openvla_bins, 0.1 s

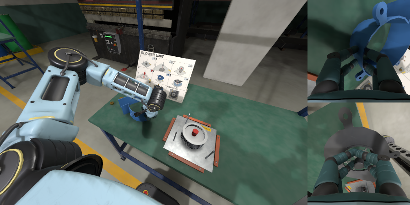R 540 310 217, 0 70 72, -74 48 -47, 0, tips 19 -10 127, 19 -2 121, -19 18 131, -19 -17 131. L -37 65 611, -23 35 91, -46 -86 21, 0, tips 18 6 130, 19 -7 129, -19 -7 129, -19 6 130. Base. Head 27 46. Camera 551, 0 -70 -72

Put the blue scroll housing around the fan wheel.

128 128 128 128 128 128 0 128 128 128 128 128 128 128 128 128 128 128 128 127 127 127 128 128 128 0 128 128 128 128 128 128 128 128 128 128 128 128 128 128 128 128 128
